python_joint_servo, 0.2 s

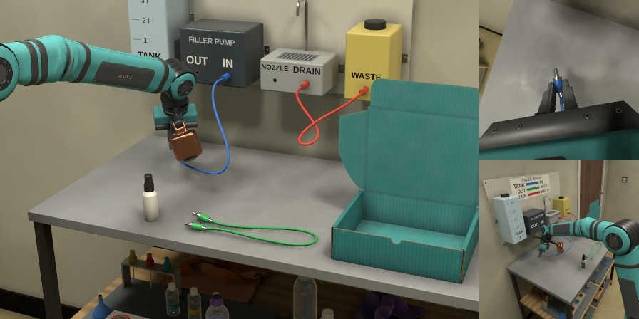R joints 4 15 95 21 57 120, 851 16 62, 27 29 -92, 73 -68 0, 14. Base. Camera -633 -1334 809, 74 56 -37, 60 -80 -2
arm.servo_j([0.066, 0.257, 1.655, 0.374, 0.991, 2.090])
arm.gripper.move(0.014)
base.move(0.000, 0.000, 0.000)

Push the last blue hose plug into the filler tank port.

arm.servo_j([0.017, 0.177, 1.696, 0.279, 0.970, 2.311])
arm.gripper.move(0.000)
